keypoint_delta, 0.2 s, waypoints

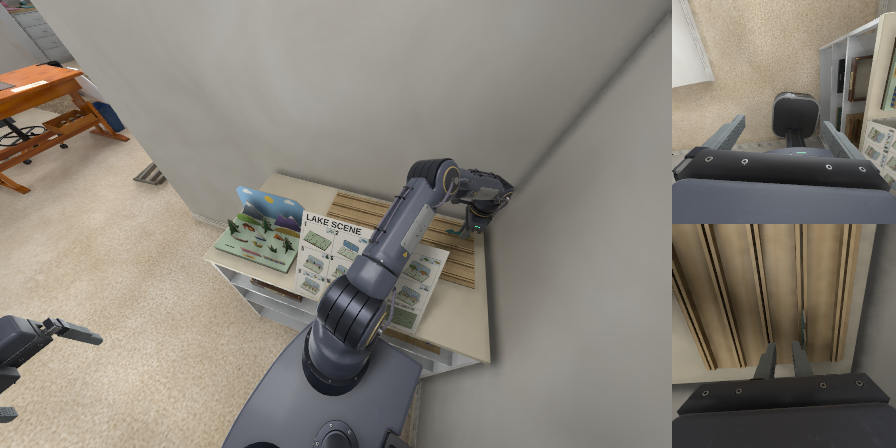R 485 692 503, 0 100 0, 33 0 94, 22. L -461 435 35, 0 100 0, 53 0 85, 110. Base. Head -58 52. Camera 1588, 0 78 62, 100 0 0

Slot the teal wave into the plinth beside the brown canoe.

R506509518500500500500500500 L500500500
